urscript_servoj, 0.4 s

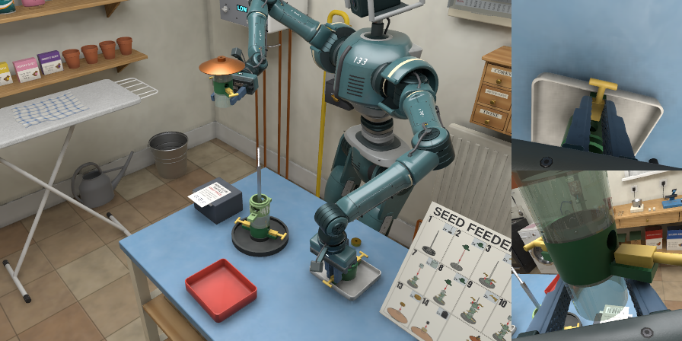R joints 128 27 -132 114 -8 -32 -46, 557 10 1236, 75 63 -18, 64 -77 0, 57. L joints 87 66 -111 67 -78 76 21, 438 514 925, -16 -6 -99, 38 -92 0, 13. Torso joints 483. Base. Camera 911 1218 1788, -29 -79 -54, -93 36 -2
servoj([2.2351, 0.4642, -2.3079, 1.9856, -0.1397, -0.5661, -0.8021]) # right
rq_move(124) # right
servoj([1.5162, 1.1495, -1.9443, 1.1658, -1.3529, 1.3351, 0.3597]) # left
rq_move(225) # left
set_torso([0.483])
set_base([0.000, 0.000, 0.0000])

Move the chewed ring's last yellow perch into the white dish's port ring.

servoj([2.2356, 0.4649, -2.3073, 1.9866, -0.1402, -0.5671, -0.8021]) # right
rq_move(142) # right
servoj([1.5166, 1.1498, -1.9443, 1.1669, -1.3530, 1.3356, 0.3602]) # left
rq_move(195) # left
